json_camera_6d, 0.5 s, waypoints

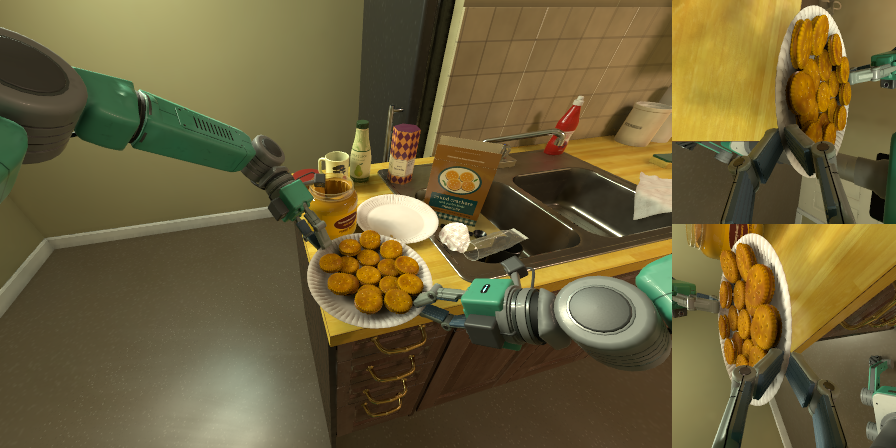R 143 131 445, -59 15 79, 45 88 16, 4. L -25 41 559, 59 80 -4, 45 -38 -81, 4. Base. Camera 489, 0 -79 -62
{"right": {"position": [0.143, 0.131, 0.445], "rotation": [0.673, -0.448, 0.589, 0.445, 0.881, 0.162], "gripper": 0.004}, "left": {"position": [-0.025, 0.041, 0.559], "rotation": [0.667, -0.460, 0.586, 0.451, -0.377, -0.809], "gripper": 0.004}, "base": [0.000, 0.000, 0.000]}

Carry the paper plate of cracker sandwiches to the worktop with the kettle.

{"right": {"position": [0.144, 0.133, 0.444], "rotation": [0.659, -0.463, 0.592, 0.459, 0.872, 0.172], "gripper": 0.000}, "left": {"position": [-0.025, 0.039, 0.561], "rotation": [0.659, -0.461, 0.594, 0.460, -0.378, -0.803], "gripper": 0.000}, "base": [-0.012, 0.002, 0.008]}
